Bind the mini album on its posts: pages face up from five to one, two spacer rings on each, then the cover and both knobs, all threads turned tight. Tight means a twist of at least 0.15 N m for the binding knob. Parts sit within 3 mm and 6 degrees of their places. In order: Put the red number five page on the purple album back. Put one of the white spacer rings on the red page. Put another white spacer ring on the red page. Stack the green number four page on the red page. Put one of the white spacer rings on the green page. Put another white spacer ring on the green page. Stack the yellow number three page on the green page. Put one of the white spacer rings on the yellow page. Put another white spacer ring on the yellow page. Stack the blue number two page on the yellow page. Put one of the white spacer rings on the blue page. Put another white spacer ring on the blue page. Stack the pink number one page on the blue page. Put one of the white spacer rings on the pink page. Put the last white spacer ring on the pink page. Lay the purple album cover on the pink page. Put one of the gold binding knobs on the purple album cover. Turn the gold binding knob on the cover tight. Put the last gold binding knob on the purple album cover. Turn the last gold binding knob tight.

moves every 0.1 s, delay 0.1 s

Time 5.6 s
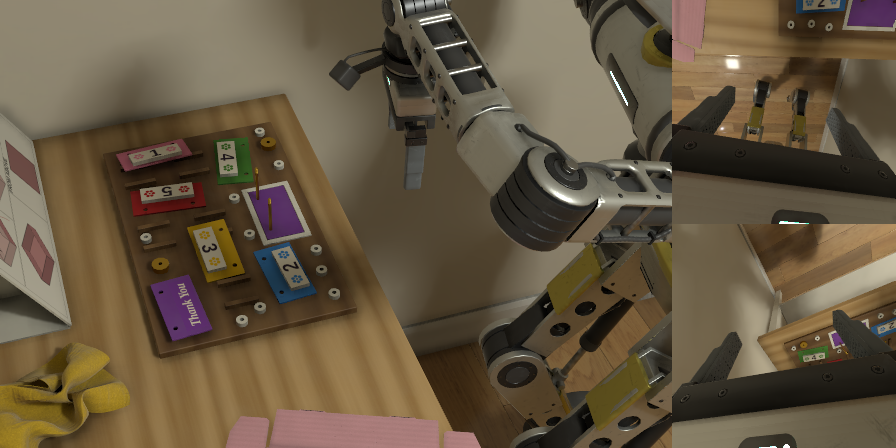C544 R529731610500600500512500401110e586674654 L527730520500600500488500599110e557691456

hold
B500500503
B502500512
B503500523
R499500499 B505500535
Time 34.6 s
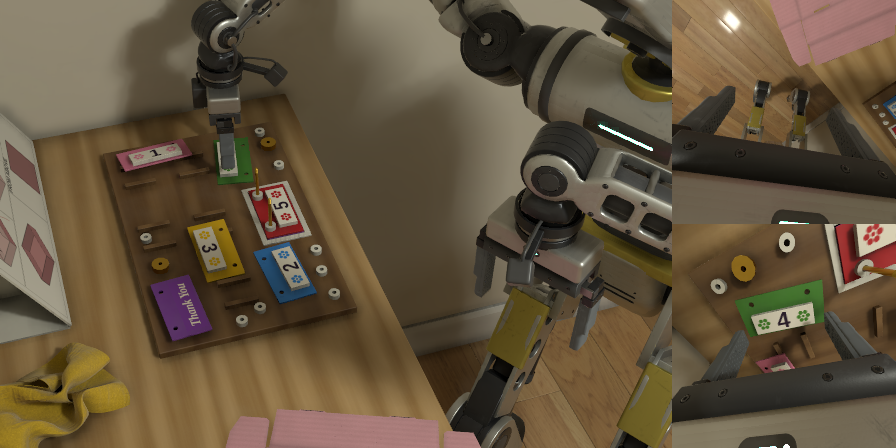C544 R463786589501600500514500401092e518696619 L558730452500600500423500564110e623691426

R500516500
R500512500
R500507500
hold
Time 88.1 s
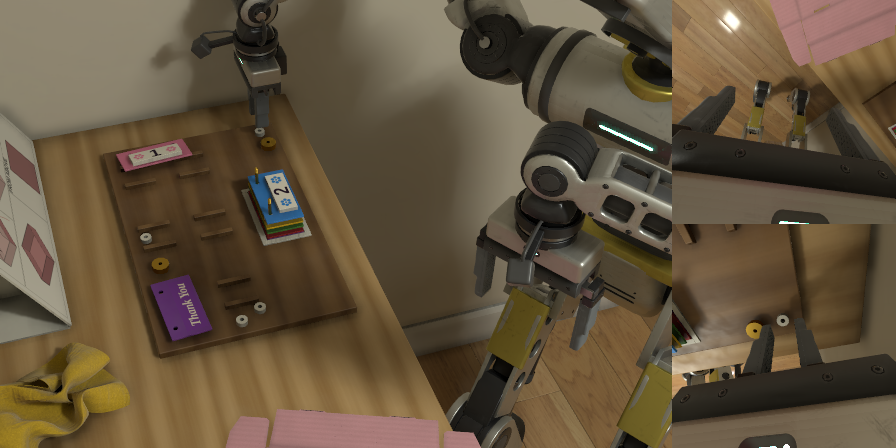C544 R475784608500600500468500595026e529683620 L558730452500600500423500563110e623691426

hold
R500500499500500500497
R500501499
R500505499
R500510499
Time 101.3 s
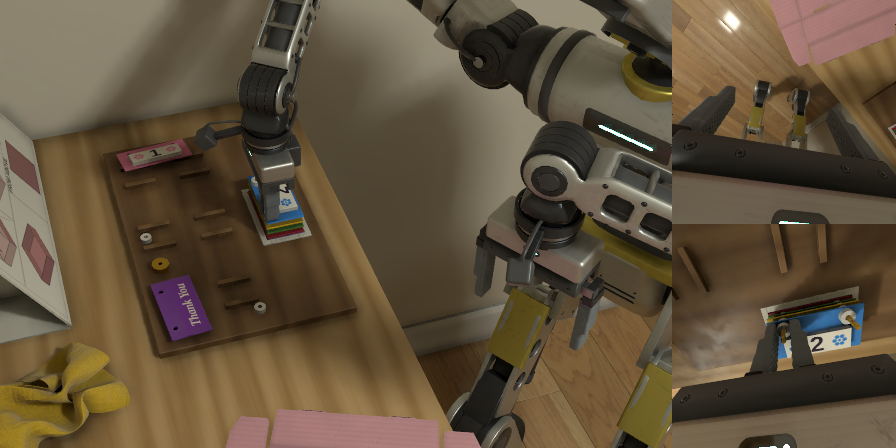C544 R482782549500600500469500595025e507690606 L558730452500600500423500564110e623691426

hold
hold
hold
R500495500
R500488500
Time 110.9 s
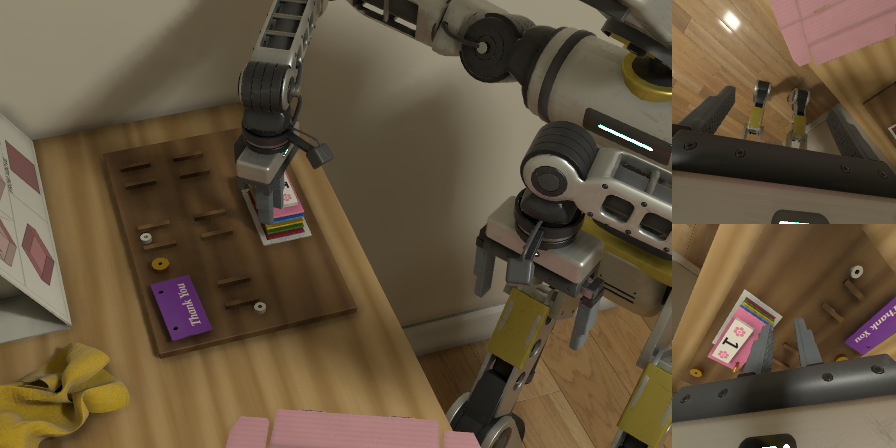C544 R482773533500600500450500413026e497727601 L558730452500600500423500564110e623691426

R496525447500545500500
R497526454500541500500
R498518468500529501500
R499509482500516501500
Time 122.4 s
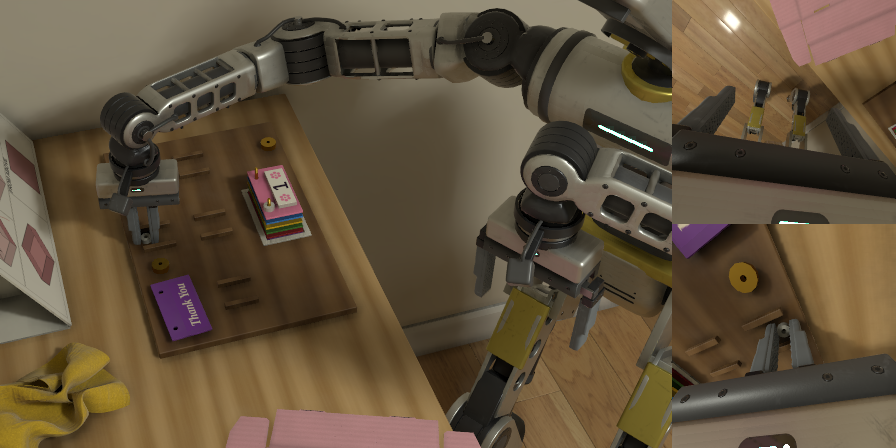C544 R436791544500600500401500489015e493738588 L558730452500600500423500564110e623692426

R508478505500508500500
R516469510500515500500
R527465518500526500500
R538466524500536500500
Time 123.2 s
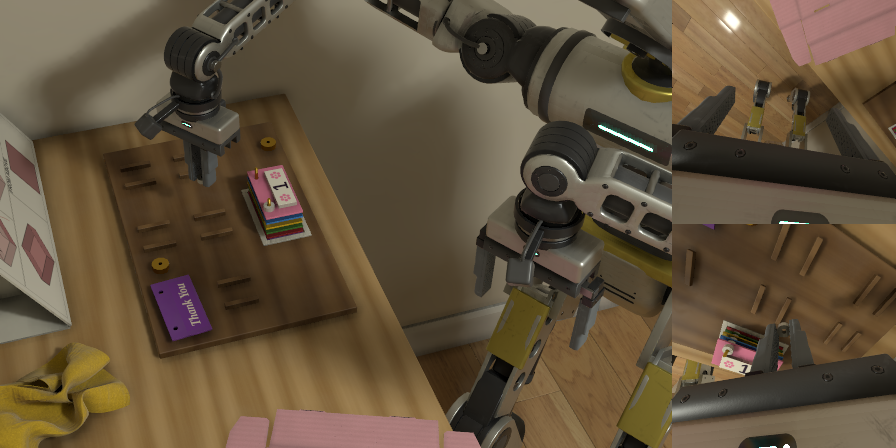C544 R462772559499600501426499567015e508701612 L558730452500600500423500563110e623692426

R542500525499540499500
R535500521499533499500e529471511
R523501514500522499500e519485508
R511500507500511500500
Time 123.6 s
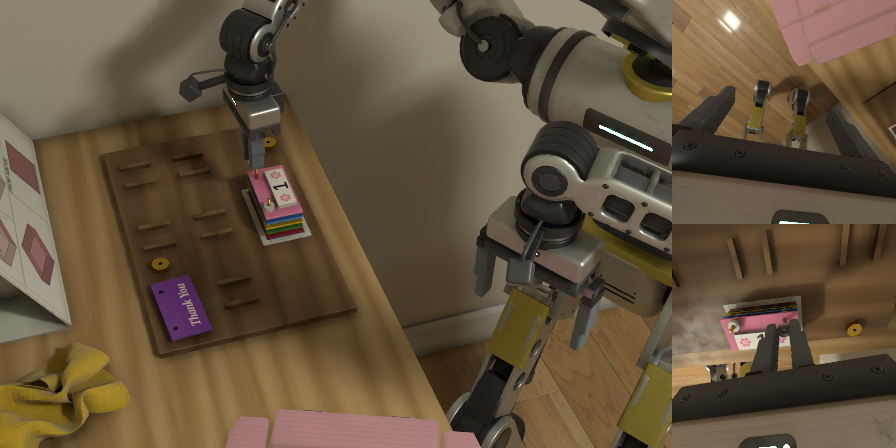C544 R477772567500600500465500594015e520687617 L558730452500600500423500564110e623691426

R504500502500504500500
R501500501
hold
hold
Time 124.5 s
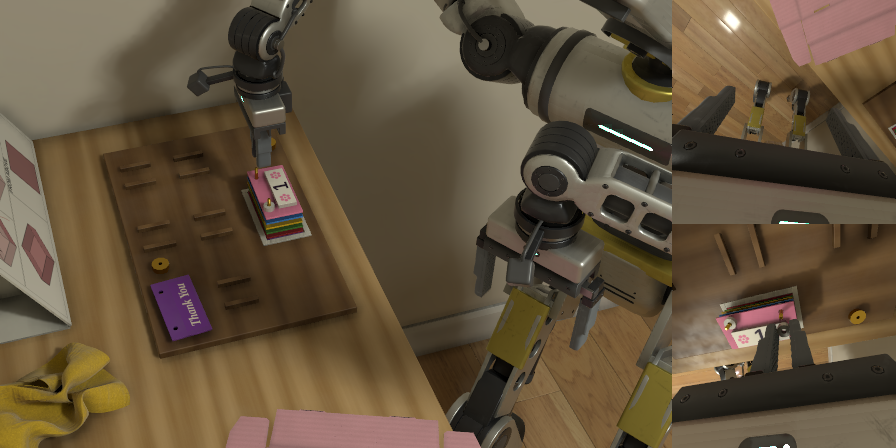C544 R478773567500600500468500595015e520687616 L558730452500600500423500564110e623691426

R496504497
R498504498
R499503500
R500503500
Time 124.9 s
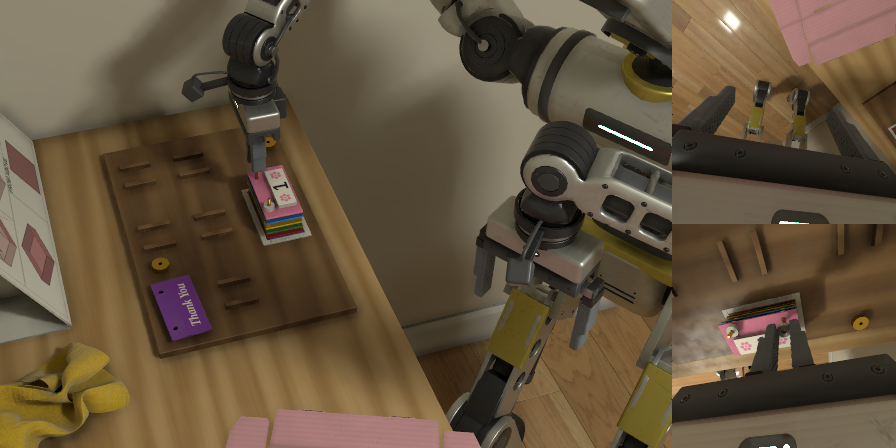C544 R476775566500600500468500595015e519689616 L558730452500600500423500563110e623691426

R500504500
R500505500
R500508500
R500511500
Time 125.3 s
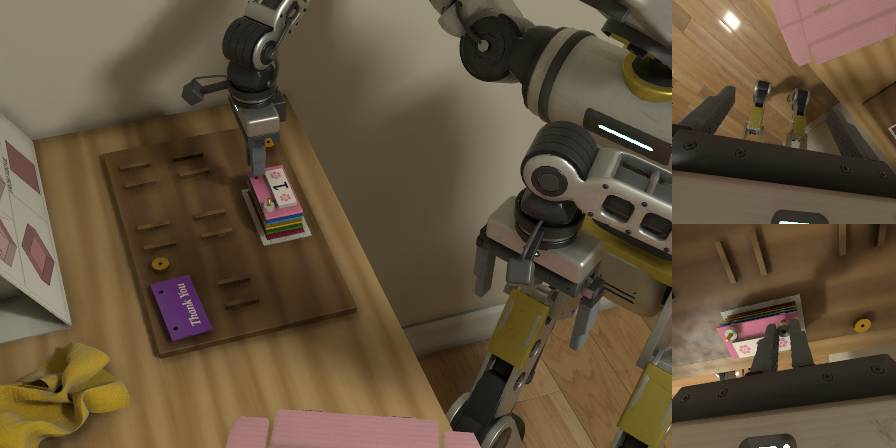C544 R476776566500600500468500595015e518689616 L558730452500600500423500563110e623691426

R500510500
R500506500500501500510
R500503500
hold
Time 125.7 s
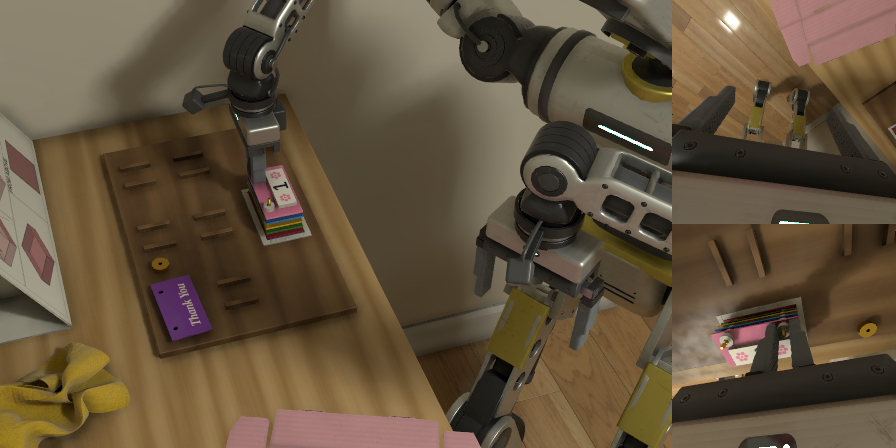C544 R476780566500600500469500595025e516690615 L558730452500600500423500564110e623691426

hold
hold
R500500500
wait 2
R500495500
R500490500500499500500
R499482498500498500500
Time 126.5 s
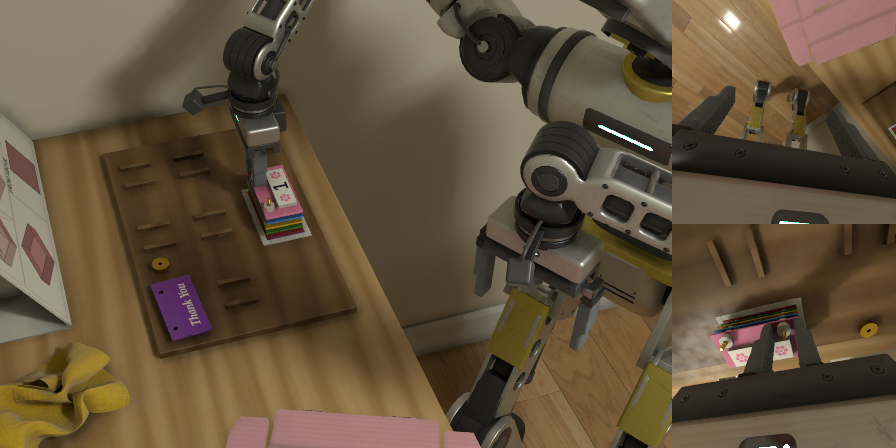C544 R476779566500600500469500595025e517690615 L558730452500600500423500564110e623691426

R498478494500495500540
R494483484500487500540
R489492473500478500540
R485498462501469500500
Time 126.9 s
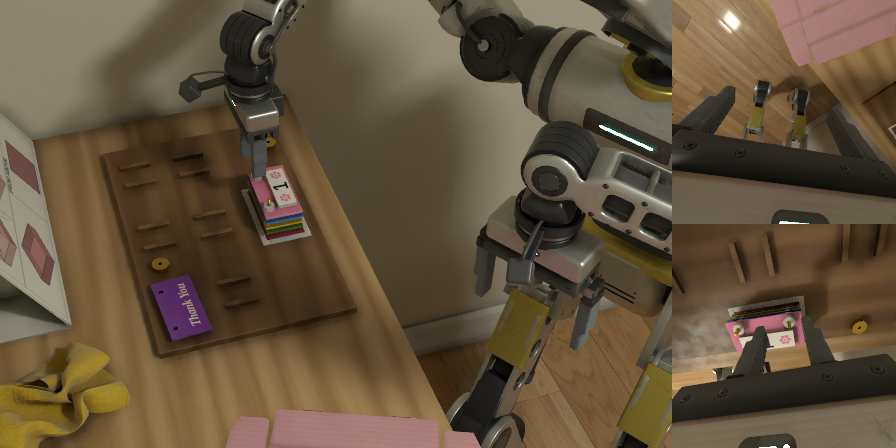C544 R474771562500600500456500590065e514693614 L558730452500600500423500563110e623691426

R483499455500464500500
R483500454500464500500
R483501458500466500500e469582469
R483503458500465500500e475576457
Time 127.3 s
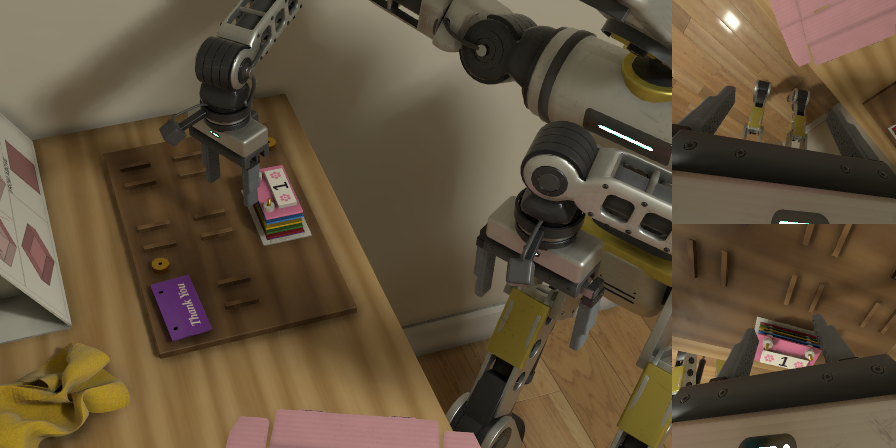C544 R467771544500600500418500557066e500720605 L558730452500600500423500564110e623691426

R482504452500462500500
R482512449500461500500
R482522449500460501500
R483526454500463501500
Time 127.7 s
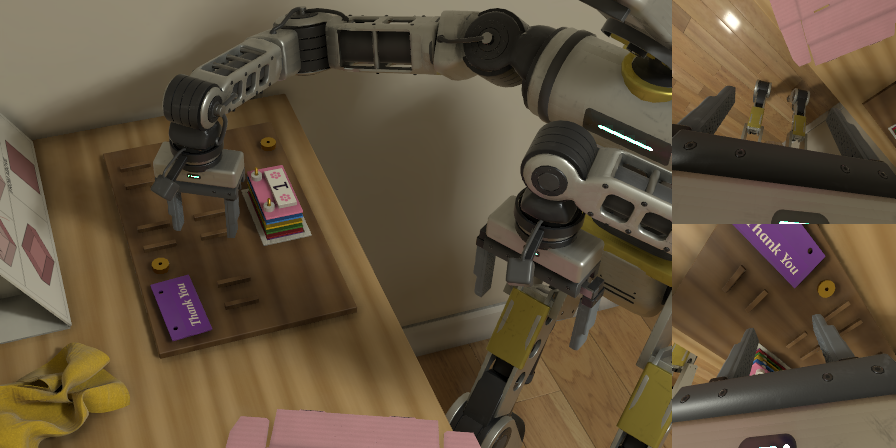C544 R459775524501600500400501505066e492740581 L558730451500600500423500563110e623691426

R486523461500468501500
R490516472499477501500
R494508484499487501500
R496503494500495500500
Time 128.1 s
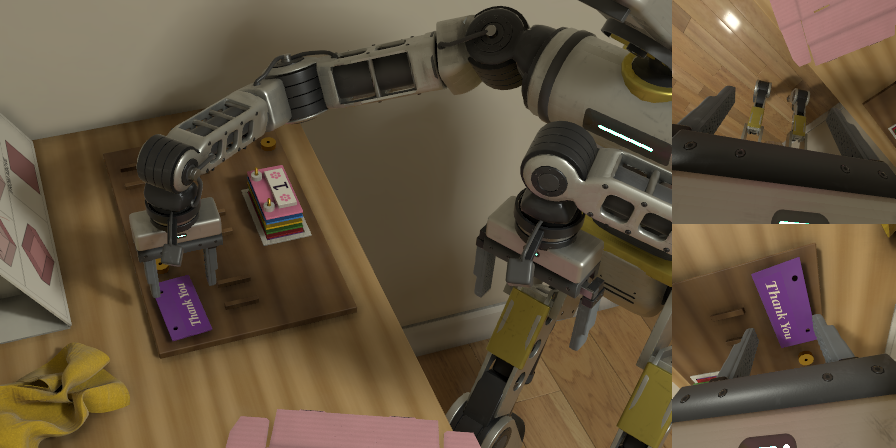C544 R453783509500600500406501465066e491743568 L558730451500600500423500564110e623691426

R499501498500498500500
hold
hold
hold
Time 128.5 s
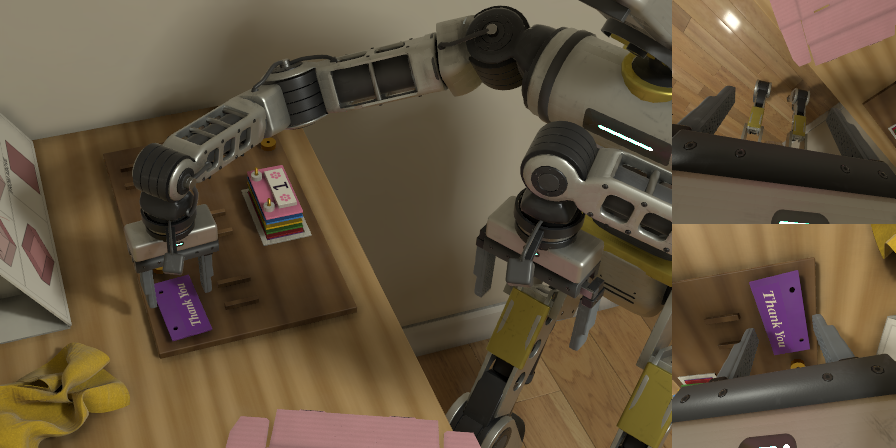C544 R453783508500600501408500462066e491743568 L558730452500600500423500564110e623692426

hold
R500501500
R500506500
R500510500499501500500
R500514500
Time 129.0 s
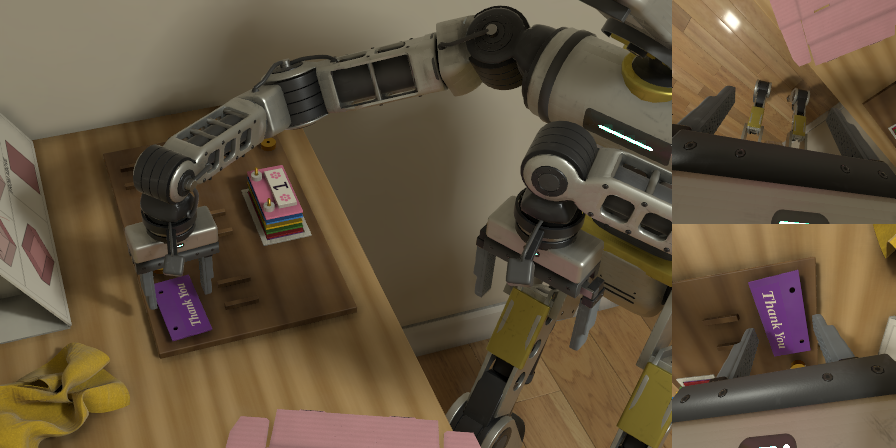C544 R453786508500600500407500462066e491744568 L558730452500600500423500564110e623692426

R500514500500500500500
R500511500
R500505500
hold
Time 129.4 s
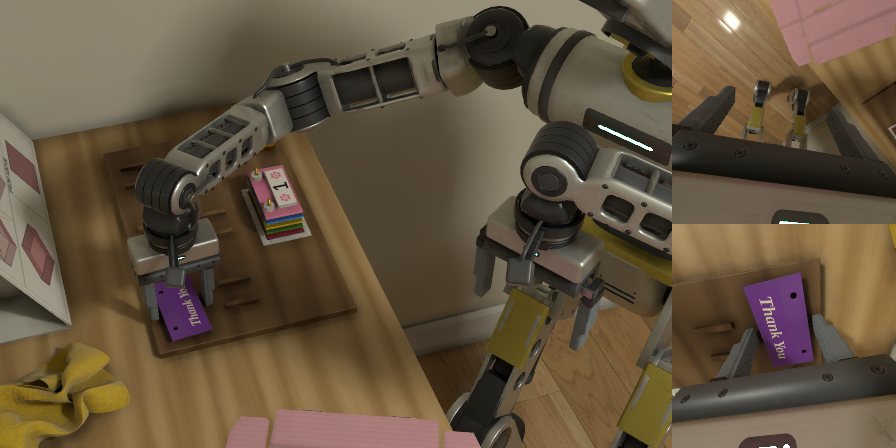C544 R453790509500600500407500462066e491745568 L558730452500600500423500564110e623692426

R500500500
R500501500500500500485
hold
hold
hold
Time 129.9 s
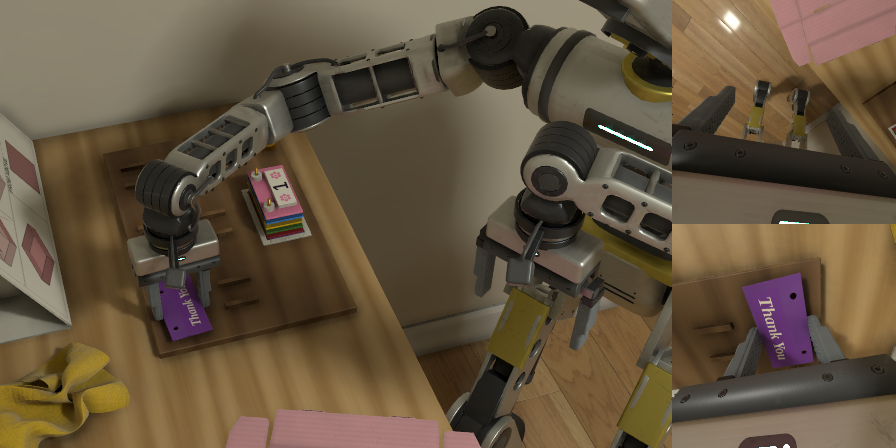C544 R453790509500600500407500462055e492745568 L558730452500600500423500564110e623692426

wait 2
R500496500
R501489502
R505477508
R511468516500501500500
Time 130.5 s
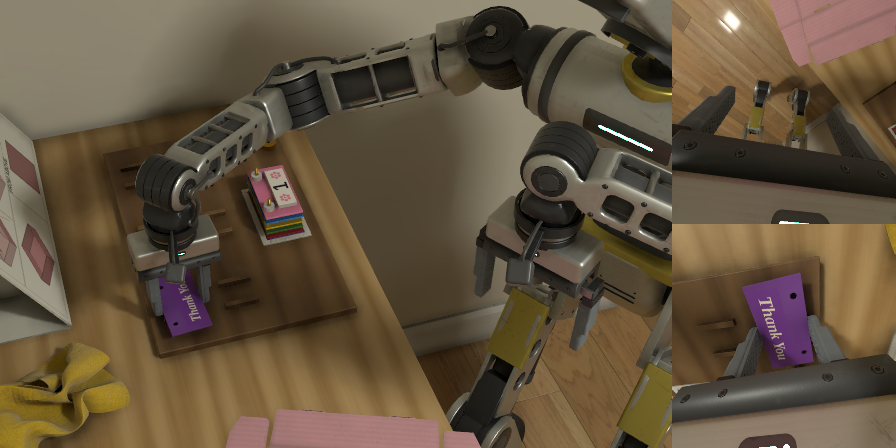C544 R453785510500600500407500462055e491743570 L558731451500600500423500564110e623692426

R519466528
R526471538500502499500e503477547
R529482544500502499500
R531493546500502499500
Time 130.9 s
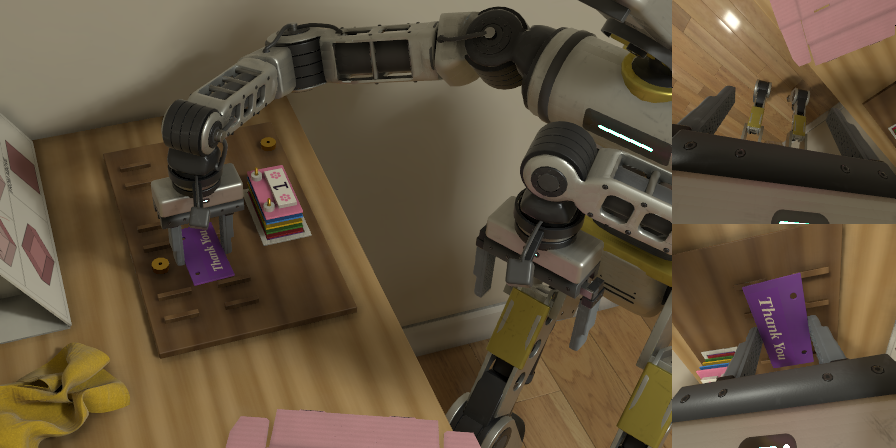C544 R465773527499600500406499465055e493734588 L558730452500600500423500564110e623692426

R532499546500502499500
R532500545500502499500
R532500545500502499500
R531500545500502499500
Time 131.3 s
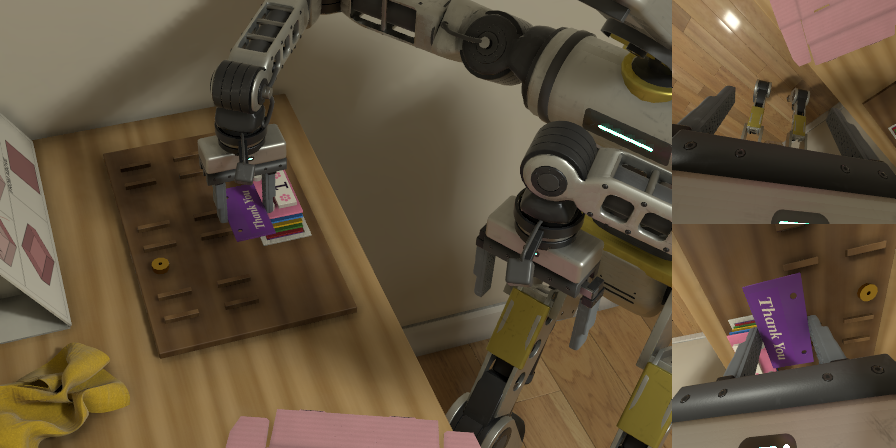C544 R477773543500600500406500467055e504710610 L558730452500600500423500563110e623692426

R528500541500502500500e537446523
R523500534
R515500522500501499500
R507500511
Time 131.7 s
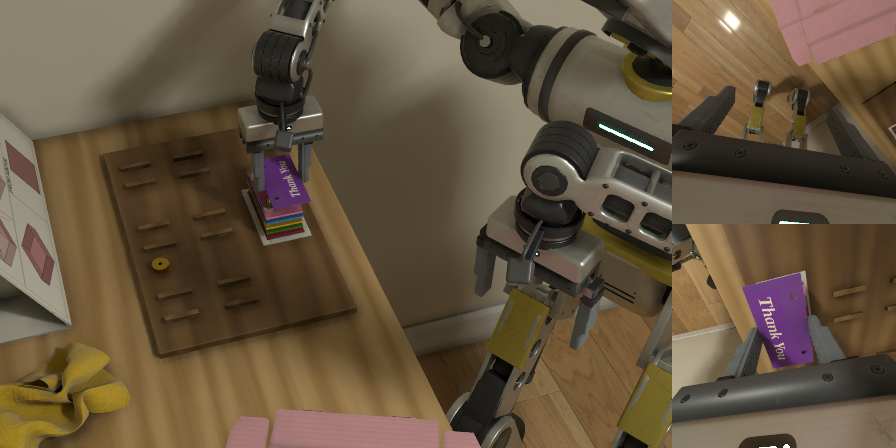C544 R487773557500600500405500469055e518693618 L558730452500600500423500564110e623691426

R502500504
hold
hold
R500500500
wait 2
R497501501
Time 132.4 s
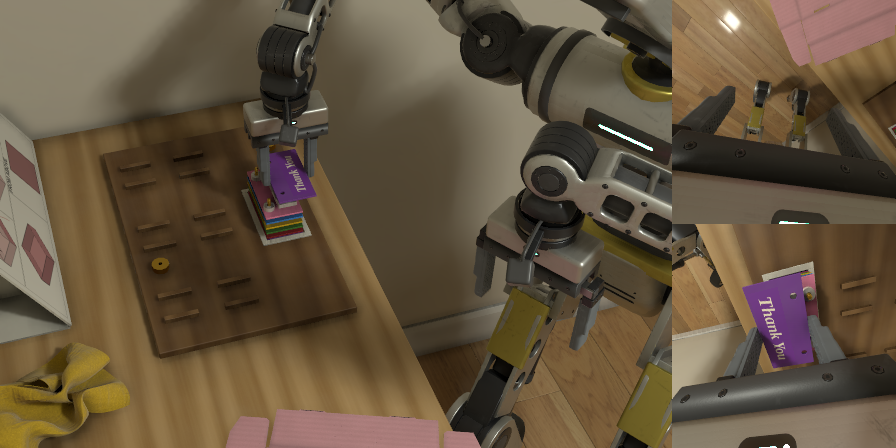C544 R488773558500600500405500469055e519692618 L558730452500600500423500564110e623691426

R493502502
R489504502
R488505502
R491505501
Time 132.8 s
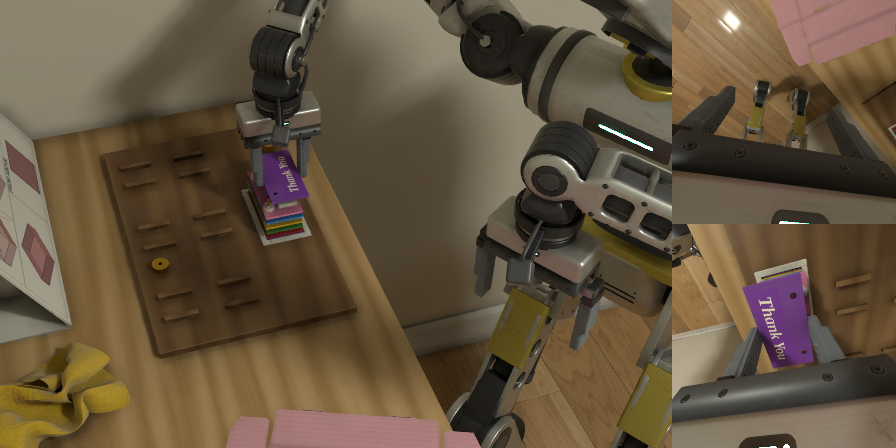C544 R484775559500600500405500469055e517693617 L558730452500600500423500564110e623691426

R496503500
R499503500
R500504500
R500506500
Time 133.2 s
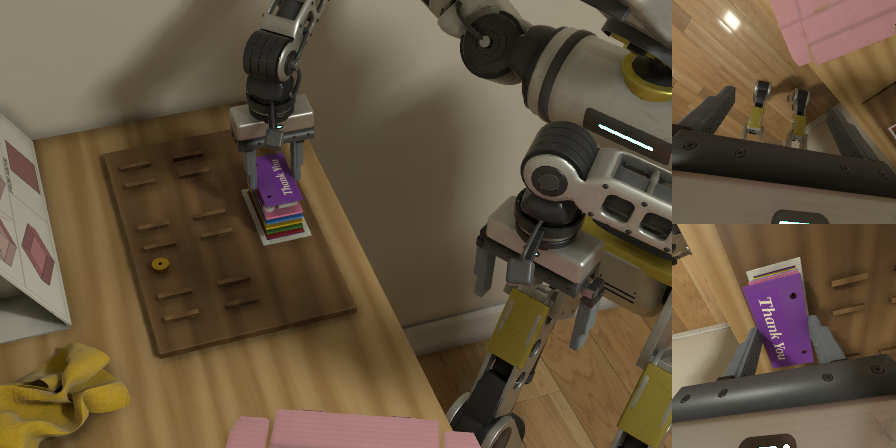C544 R483777559500600500405500469055e516694617 L558730452500600500423500563110e623691426

R500507500
R500506500
R500505500500500500510
R500504500
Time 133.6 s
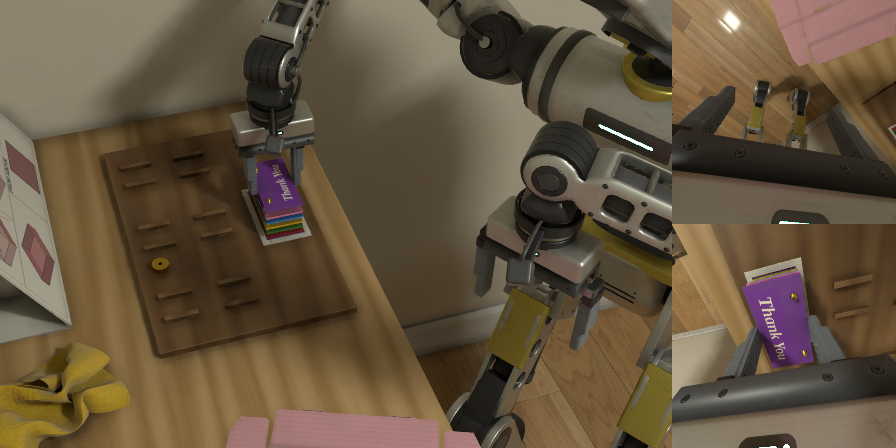C544 R483779559500600500405500469056e516695617 L558730452500600500423500563110e623691426

hold
hold
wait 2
R500495500
R500490501
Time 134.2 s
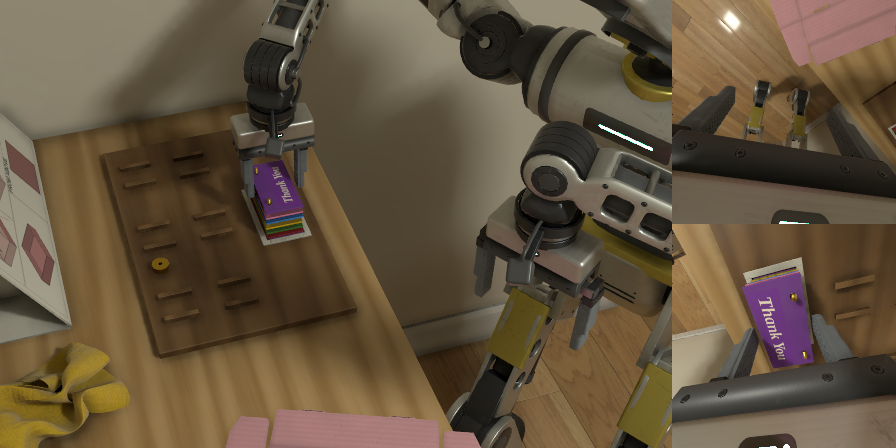C544 R483779559500600500405500469065e516695617 L558730452500600500423500564110e623691426

R500486502500498500500
R499485506500496500470
R497490516500488500500
R496497528500480500500
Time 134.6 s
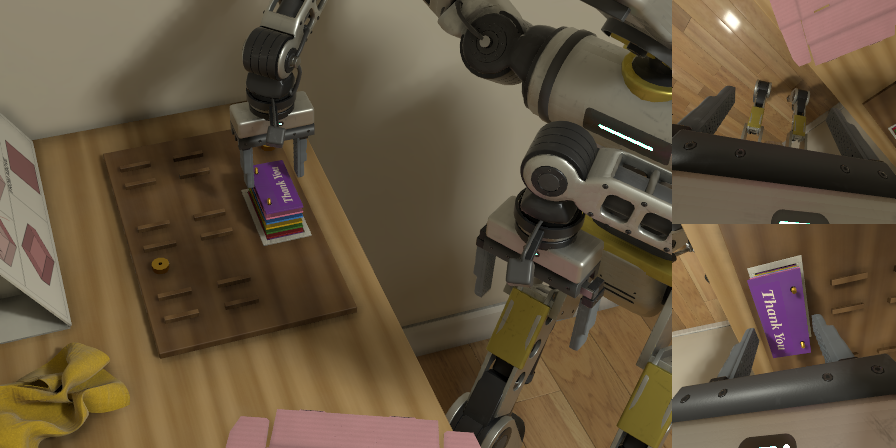C544 R483774561500600500406500465048e520691618 L558730452500600500423500564110e623691426

R495500540500472500500
R494501548500466500500
R493504551500463500500
R493509550500463500500
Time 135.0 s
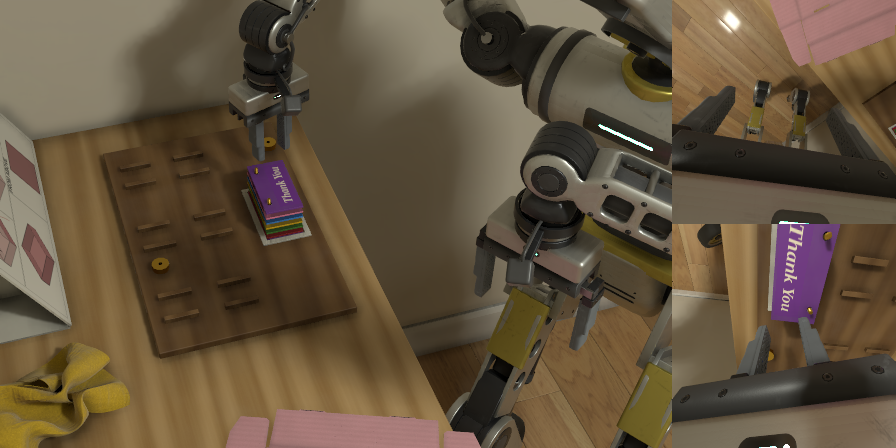C544 R481774579500600500430500429035e531688623 L558730452500600500423500564110e623691426

R494517545501467500500
R495522536501473500500e505510507
R497519523501482500500
R498512512500490500500
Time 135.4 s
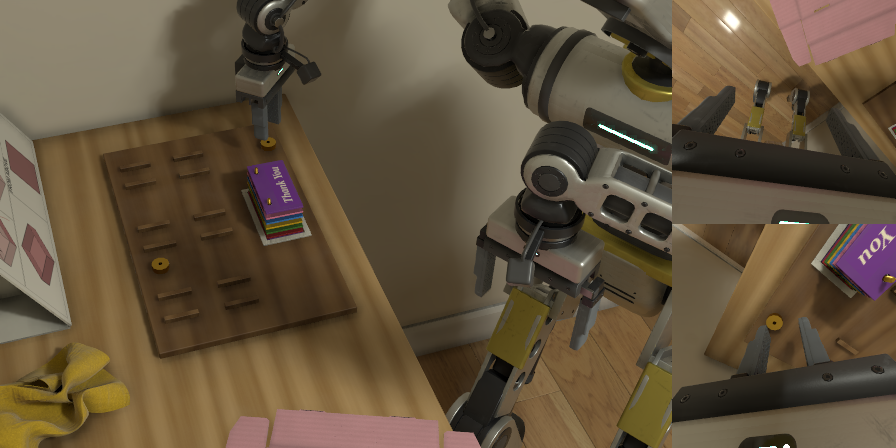C544 R479782597500600500469500405035e534691626 L558730452500600500423500564110e623691426

R500505505
hold
hold
hold
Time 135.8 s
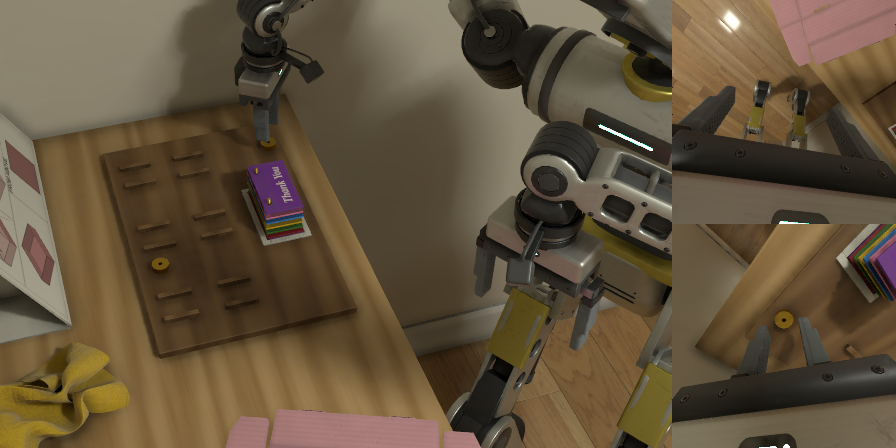C544 R479783598500600500472500404035e534691626 L558730452500600500423500563110e623691426

R500501500
R500502500
R501507499
R501511499
R501515500
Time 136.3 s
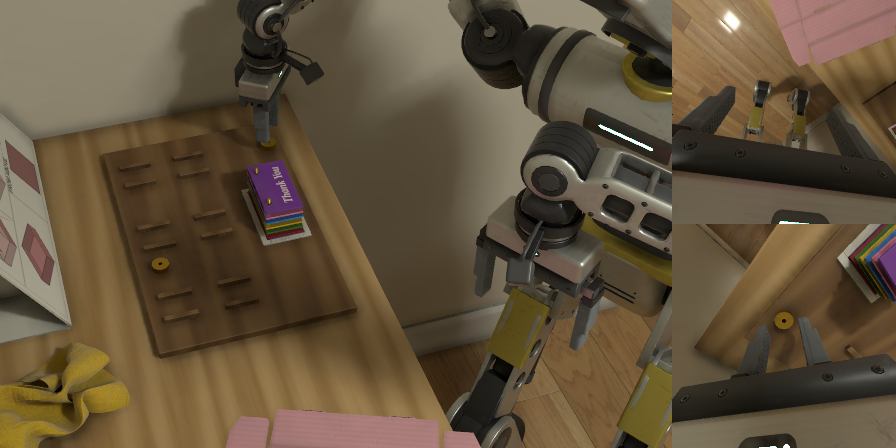C544 R479785598500600500472500404035e533692626 L558730452500600500423500564110e623691426

R500515500
R499511500
R500506500
hold
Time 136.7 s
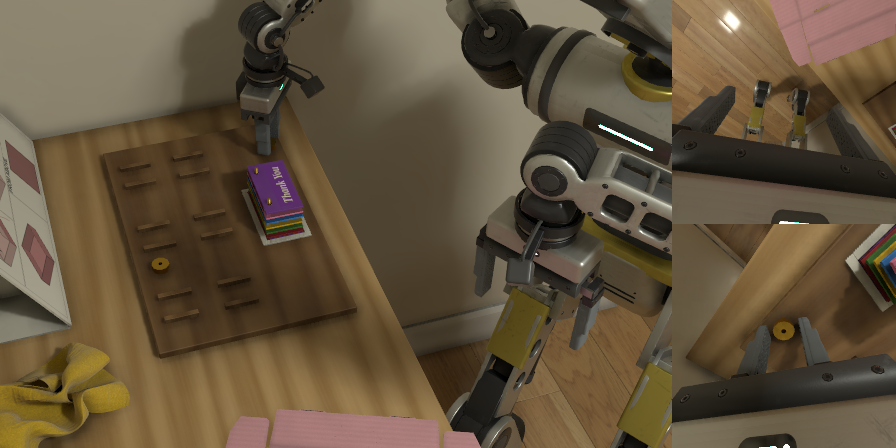C544 R479791598500600500472500404035e530693625 L558730452500600500423500564110e623691426

R500500500
R499499500500500500482
R500500500
hold
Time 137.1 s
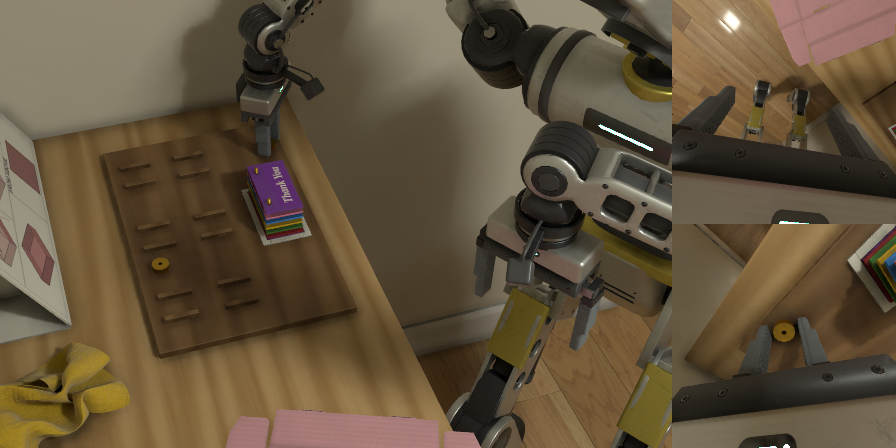C544 R479791598500600500472500404024e530693625 L558730452500600500423500564110e623691426

hold
hold
R500501500500500500504
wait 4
R499495496500497500500
R498488490500492500500
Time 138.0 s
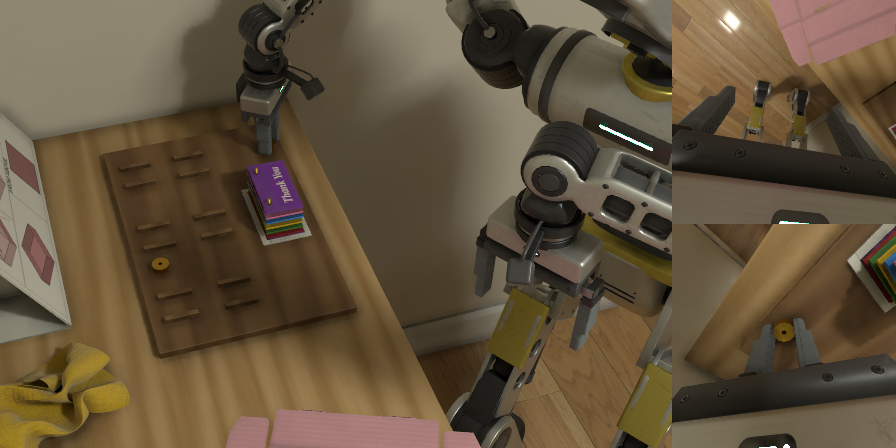C544 R479790598500600500473500404024e530693625 L558730452500600500423500564110e623691426

R495476477500481500500
R492466463500470500500
R490462452500461500500
R490465448500458500500e478516493
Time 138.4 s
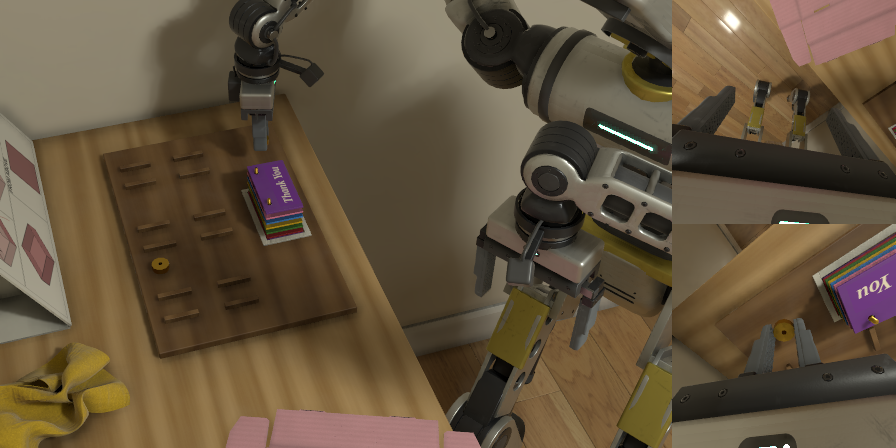C544 R475775581500600500521500402024e528694624 L558730452500600500423500563110e623691426

R491477454500462500500
R492490464499470500500
R495499479499482500500
R498502491500493500500
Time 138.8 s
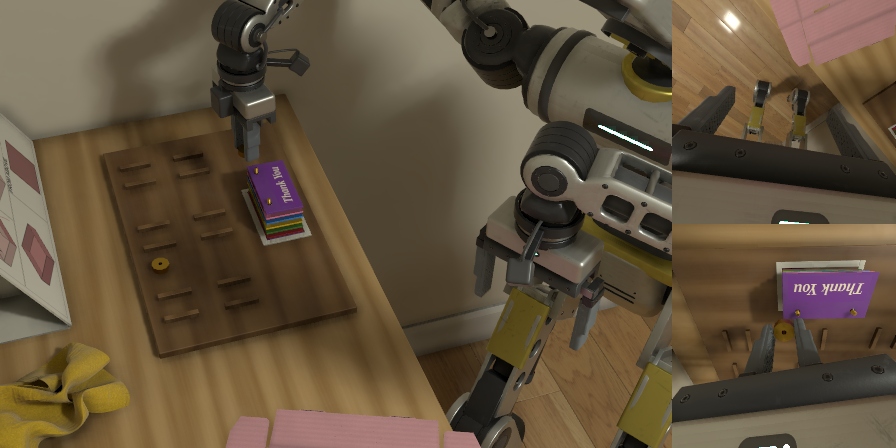C544 R472771568500600500556500417024e519700621 L558730452500600500423500564110e623691426

R500502498
R500502499500500500500
hold
hold
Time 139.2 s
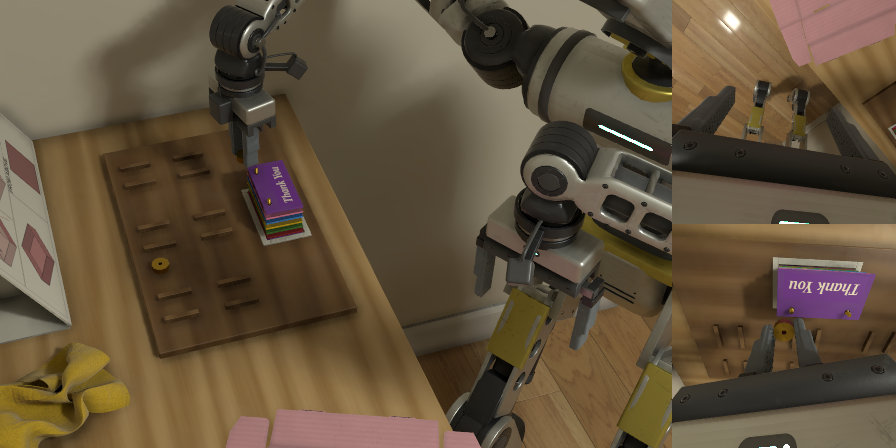C544 R472772567500600500556500417024e518701621 L558730452500600500423500564110e623691426

hold
R503501500
R506502499
R509503498
R511504498
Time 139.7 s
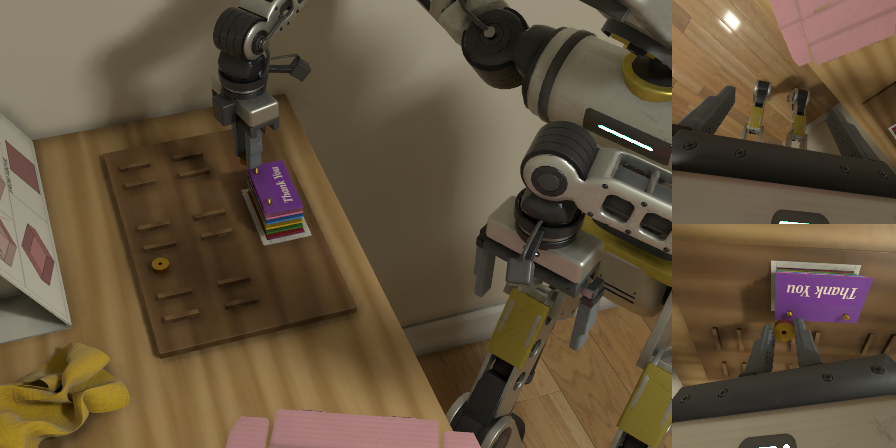C544 R474772567500600500556500417024e519700621 L558730452500600500423500564110e623691426

R508504499
R503504499
R500504500
R500504500
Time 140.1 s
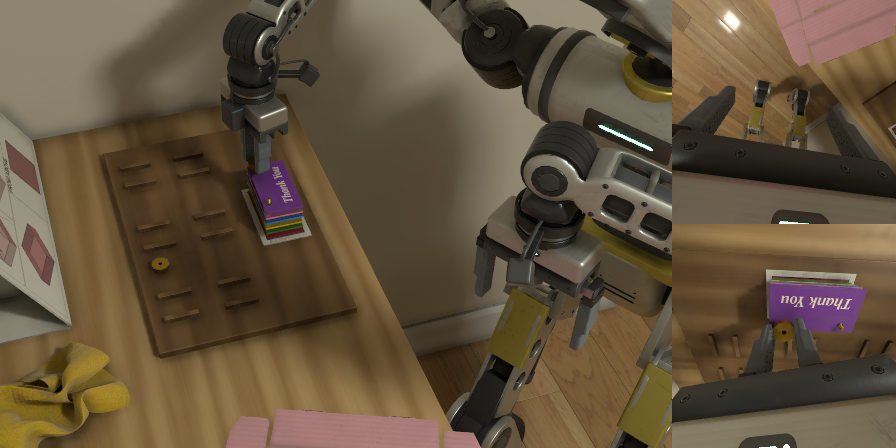C544 R476774566500600500556500417024e519700621 L558730452500600500423500564110e623691426

R500504500
R500504500
R500504500
hold
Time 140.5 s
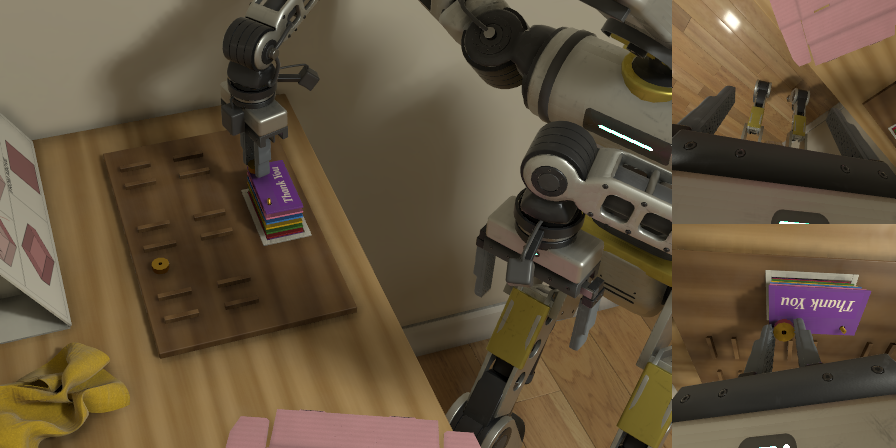C544 R476776567500600500556500417024e519700621 L558730452500600500423500564110e623691426

R500502500
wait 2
R500502500500507500500
R500502500500517500500
R500502500500533500500
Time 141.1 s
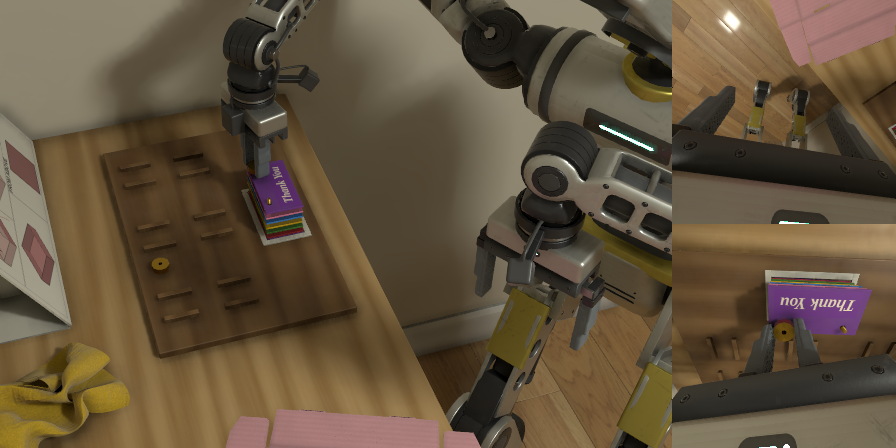C544 R476776567500600500550500413024e519700621 L558730452500600500423500564110e623691426

R500502500500547500500
R500502500500554500500
R500502500500557500500e500500500
R500501500500558500500
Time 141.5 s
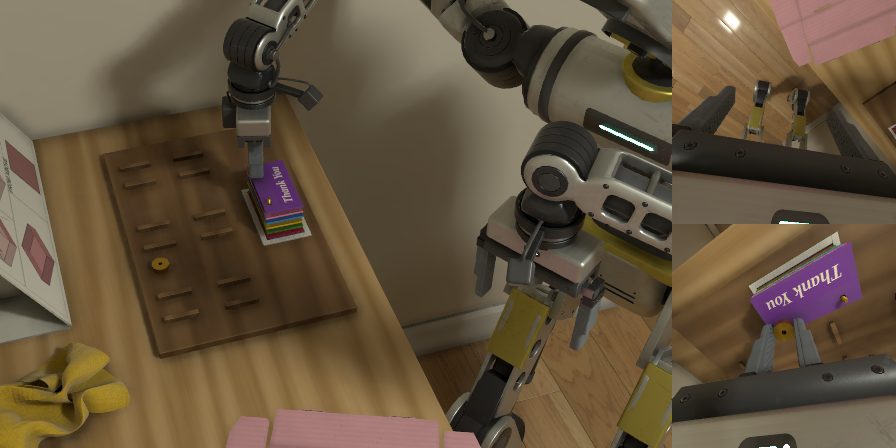C544 R476776566500600500474500403024e519699620 L558731452500600500423500563110e623692426

R500501500500558500500
R500502500500558500500
R500502500500558500500
R500502500500557500500
